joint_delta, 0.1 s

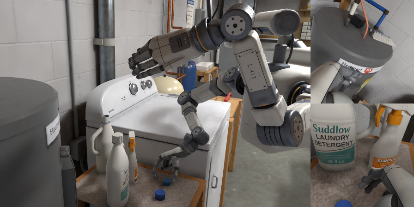R joints 36 53 -87 124 -7 -81 145, 387 -149 76, 37 35 -86, 67 -74 -2, 60, tips 15 10 125, 24 84 125, 6 85 125, -10 40 66, -21 39 60. L joints 84 24 -15 74 73 -94 63, 535 87 586, -6 -89 -45, -99 0 13, 96, tips 15 12 123, 21 -106 124, 4 -106 125, -13 -107 122, -28 -104 102. Torso joints 616. Camera 776 693 664, -36 -89 -29, -93 37 3

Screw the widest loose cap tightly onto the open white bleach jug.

R497481501472497508501499t500500500i500498500m500499500r500500501l500500500 L500500500499500500500500
